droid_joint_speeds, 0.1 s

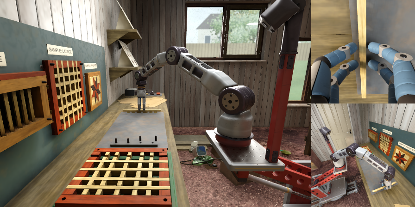R joints 48 56 61 0 63 -138, 776 -536 896, 0 0 -100, 0 100 0, 18, tips 19 -17 147, 18 17 146, -18 17 147, -18 -17 147. Torso joints 395. Camera 657 808 1245, 1 -97 -23, -100 -1 0

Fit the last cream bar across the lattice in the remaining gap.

[0.00, 0.03, 0.01, 0.00, -0.05, 0.00, 0.85, 0.000, 0.000, 0.000, 0.000, 0.000, 0.000, 0.000, 0.000, 0.000, 0.000, 0.000, 0.000, 0.000]
